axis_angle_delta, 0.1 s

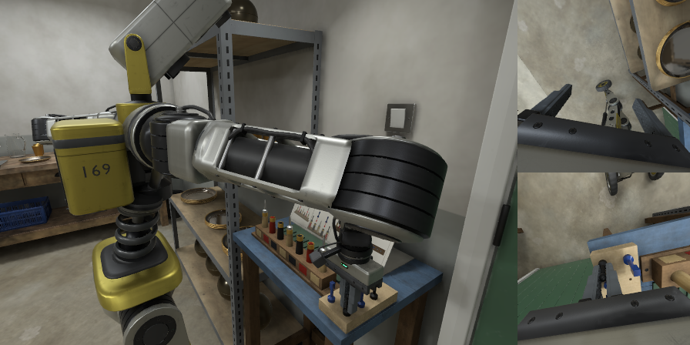R 341 -350 45, 0 -1 -100, 7 100 -1, 10. L 119 471 144, 0 0 -100, 78 -63 0, 110. Base. Camera -79 -628 482, 54 80 -28, 83 -56 -2

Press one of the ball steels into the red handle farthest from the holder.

right position: 0.0 0.0 0.0; rotation: 0.14 0.99 -0.01 0.2; gripper: 0.0
left position: 0.0 0.0 0.0
base: 0.0 0.0 0.0
